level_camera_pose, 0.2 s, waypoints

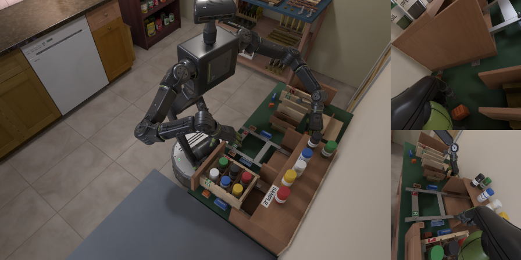R 124 949 657, 0 100 1, 98 0 22, 96, tips 15 -12 123, 21 106 124, 4 106 125, -13 107 122, -28 104 102. L 632 1188 885, 0 100 0, 11 0 99, 34, tips 15 -12 125, 15 -79 126, 6 -43 74, -10 -40 66, -21 -39 60. Base. Camera 1213, 0 79 61, 100 1 0
R531737414500600501598500522096t500500500i500500500m500500500r500500500l500500500 L658797471500600500511500599034t500500500i500500500m500500500r500500500l500500500 B500500500

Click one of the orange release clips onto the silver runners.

L658797471500600500512500599029t500496500i500506500
